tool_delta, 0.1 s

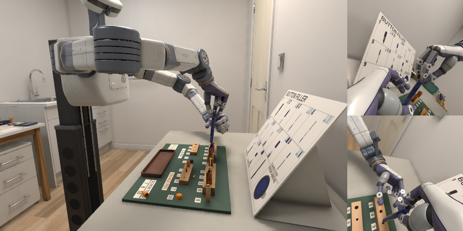R 152 144 772, -3 100 1, 85 2 53, 3, tips 14 37 124, 24 54 125, 6 58 125, -10 43 56, -22 42 51. L 159 201 814, -57 12 -81, -78 21 58, 30, tips 15 -24 125, 23 -69 126, 6 -69 125, -10 -40 66, -21 -39 60. Base. Camera 1121, -1 18 98, 100 3 0

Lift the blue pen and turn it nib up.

R512511486499500500497t500508498i499497499m500495498r500499501l500500500 L513508485500479539499t500500500i500500500m500500500r500499499l500500500 B500500500
